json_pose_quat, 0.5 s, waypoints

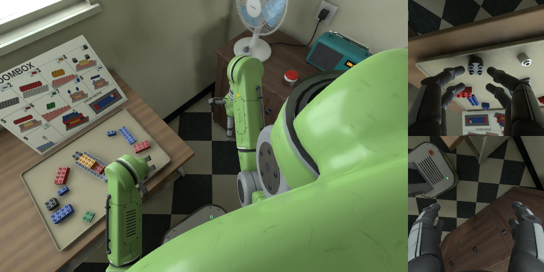R 359 -331 917, 3 1 -100, 89 -45 2, 126, tips 18 -74 147, 18 74 147, -18 74 147, -18 -74 147. L 404 55 840, 39 -1 -92, 4 100 0, 40, tips 18 27 147, 18 -28 147, -18 -29 147, -18 28 147. Base. Camera 85 -35 1538, 39 -25 -89, -54 -84 0
{"right": {"position": [0.359, -0.331, 0.917], "rotation": [0.003, 0.850, 0.526, 0.018], "gripper": 0.126, "thumb": [0.018, -0.074, 0.147], "index": [0.018, 0.074, 0.147], "middle": [-0.018, 0.074, 0.147], "ring": [-0.018, -0.074, 0.147]}, "left": {"position": [0.404, 0.055, 0.840], "rotation": [0.198, 0.022, 0.980, -0.003], "gripper": 0.040, "thumb": [0.018, 0.027, 0.147], "index": [0.018, -0.028, 0.147], "middle": [-0.018, -0.029, 0.147], "ring": [-0.018, 0.028, 0.147]}, "base": [0.000, 0.000, 0.000]}

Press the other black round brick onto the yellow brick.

{"left": {"position": [0.404, 0.055, 0.835], "rotation": [0.198, 0.022, 0.980, -0.004], "gripper": 0.026, "thumb": [0.018, 0.021, 0.147], "index": [0.018, -0.023, 0.147], "middle": [-0.018, -0.018, 0.147], "ring": [-0.018, 0.019, 0.147]}}
